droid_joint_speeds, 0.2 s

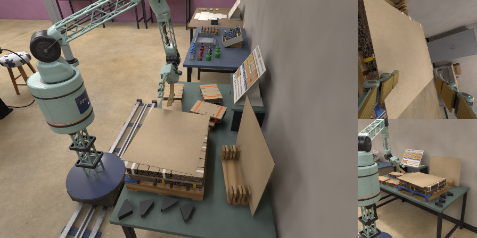R joints -35 65 104 -52 72 104, 636 119 286, 0 -91 -42, -39 -38 84, 99. Torso joints 344. Base. Camera 939 -1007 1055, -15 76 -63, 99 17 -3

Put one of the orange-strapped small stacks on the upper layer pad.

[0.23, -0.13, -0.34, 0.47, -0.26, -0.49, 0.37, 0.000, 0.000, 0.000, 0.00]
